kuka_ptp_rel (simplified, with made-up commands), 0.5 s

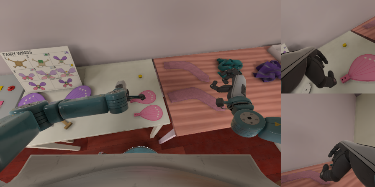R joints 42 83 -80 137 -42 -75 153, 468 -344 196, 79 20 -57, 55 -64 54, 17, tips 17 25 106, 17 70 108, 6 44 74. L joints 52 27 -79 120 2 -98 102, 458 74 73, 16 -14 -98, -93 -35 -10, 16, tips 17 -25 107, 17 -68 108, 6 -44 74. Torso joints 229. Base. Head 0 60. Camera 168 0 575, 50 0 -87, 0 -100 0

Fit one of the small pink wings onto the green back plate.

R: PTP_REL {A1 0.07, A2 0.07, A3 0.05, A4 0.12, A5 0.09, A6 -0.01, A7 -0.08}
R: GRIP(17.1)
L: PTP_REL {A1 -0.98, A2 -5.44, A3 -1.44, A4 -8.69, A5 2.23, A6 3.81, A7 -1.16}
